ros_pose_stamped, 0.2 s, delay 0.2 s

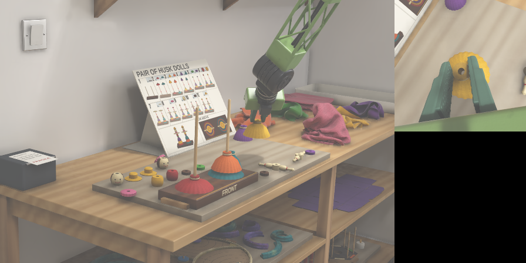R 1089 -270 939, 47 -50 -73, -74 -68 0, 23. Camera 95 1469 1389, 56 -80 -24, -81 -58 3
pose: {position: {x: 1.0886, y: -0.2699, z: 0.9387}, orientation: {x: 0.851, y: -0.374, z: 0.338, w: 0.146}}
gripper: {position: 0.0227}

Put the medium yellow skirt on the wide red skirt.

pose: {position: {x: 1.0820, y: -0.1932, z: 1.0069}, orientation: {x: 0.861, y: -0.345, z: 0.351, w: 0.130}}
gripper: {position: 0.0161}
